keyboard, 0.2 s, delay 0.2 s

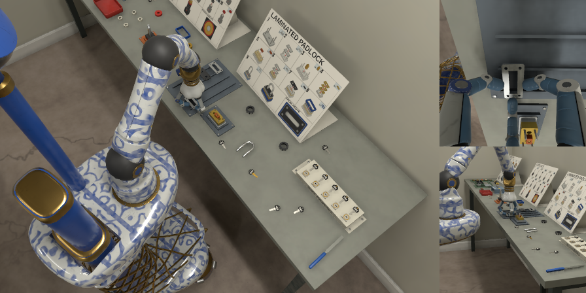R -106 1274 900, 0 100 -2, 99 0 11, 33, tips 0 -24 132, 22 13 132, -21 11 132. Base. Camera 1285, 0 87 49, 100 0 0

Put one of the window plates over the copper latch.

> d21 r25 s17 x15
